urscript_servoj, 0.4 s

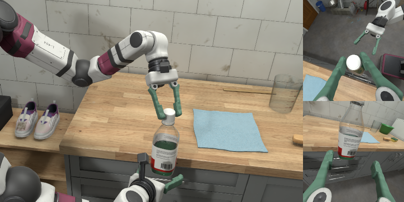R joints 41 -5 23 -91 52 -112, 564 83 105, 33 89 -31, 94 -34 -1, 100. L joints 41 25 95 61 -99 -32, 573 181 248, 31 -60 -74, -89 -46 0, 35. Torso joints 929. Camera 548 -604 757, -3 85 -52, 99 8 7
servoj([0.7243, -0.0878, 0.3979, -1.5933, 0.9010, -1.9466]) # right
rq_move(0) # right
servoj([0.7094, 0.4348, 1.6534, 1.0608, -1.7255, -0.5564]) # left
rq_move(165) # left
set_torso([0.929])

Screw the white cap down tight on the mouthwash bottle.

servoj([0.7192, -0.0882, 0.4088, -1.6011, 0.9028, -1.9412]) # right
servoj([0.7519, 0.1909, 1.6877, 0.8482, -1.7987, -0.5391]) # left
rq_move(255) # left
